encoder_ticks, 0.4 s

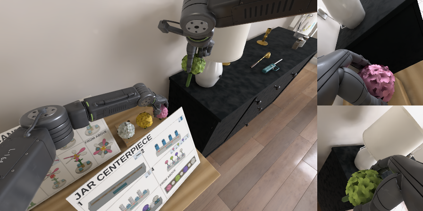R joints 139 29 -129 108 89 -74 101, 533 -158 407, 0 0 -100, 85 -53 0, 60, tips 13 4 104, 20 76 105, 6 76 105, -8 34 54, -18 33 49. L joints 69 12 -92 69 61 -41 19, 584 -63 109, 0 0 -100, -69 73 0, 65, tips 13 -2 105, 19 -79 106, 5 -78 105, -8 -34 51, -18 -33 46. Torso joints 767. Base. Head -6 49. Camera 132 -9 674, 65 -7 -76, -10 -99 0
3626,2380,575,3277,3061,1208,3199,60,13,4,104,20,76,105,6,76,105,-8,34,54,-18,33,49,2838,2186,1003,2837,2747,1577,2265,65,13,-2,105,19,-79,106,5,-78,105,-8,-34,51,-18,-33,46,767,0,0,2048,1983,2604

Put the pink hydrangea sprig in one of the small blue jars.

3626,2380,574,3278,3060,1208,3200,56,13,7,104,19,76,105,6,75,105,-8,34,54,-18,33,50,2852,2191,998,2850,2755,1572,2273,48,13,-11,106,19,-76,107,5,-72,105,-8,-34,49,-18,-34,44,768,0,0,2048,1984,2605
